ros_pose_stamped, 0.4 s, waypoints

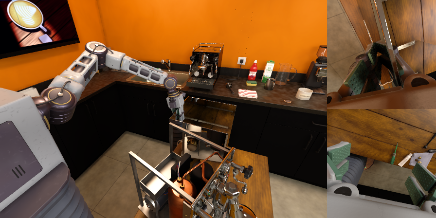R 517 -274 1350, 0 0 -100, 0 -100 0, 112. L 337 721 1091, 23 -1 -97, 97 -5 24, 13. Camera 607 -22 1638, -39 76 -52, 90 42 -5
right_pose: {position: {x: 0.5167, y: -0.2741, z: 1.3499}, orientation: {x: 1.000, y: 0.000, z: -0.001, w: 0.000}}
right_gripper: {position: 0.1119}
left_pose: {position: {x: 0.3369, y: 0.7213, z: 1.0913}, orientation: {x: 0.719, y: 0.685, z: 0.081, w: 0.086}}
left_gripper: {position: 0.0126}

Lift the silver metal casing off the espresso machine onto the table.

right_pose: {position: {x: 0.5166, y: -0.2747, z: 1.3501}, orientation: {x: 1.000, y: 0.000, z: -0.001, w: 0.000}}
left_pose: {position: {x: 0.3383, y: 0.7201, z: 1.0895}, orientation: {x: 0.720, y: 0.685, z: 0.079, w: 0.078}}
left_gripper: {position: 0.0278}
